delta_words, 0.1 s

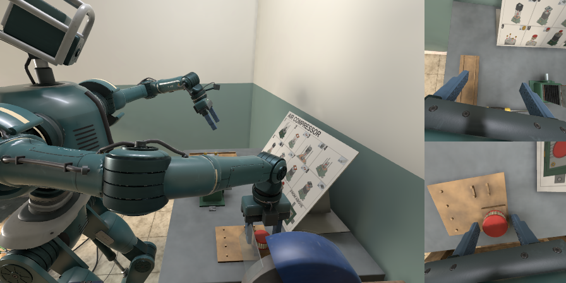R 128 450 429, 0 100 0, 99 0 11, 61. L 11 284 908, 50 87 -6, -13 0 -99, 98. Base. Camera 497, 0 38 93, 100 1 0

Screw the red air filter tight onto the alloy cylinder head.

R down 6 L right 0
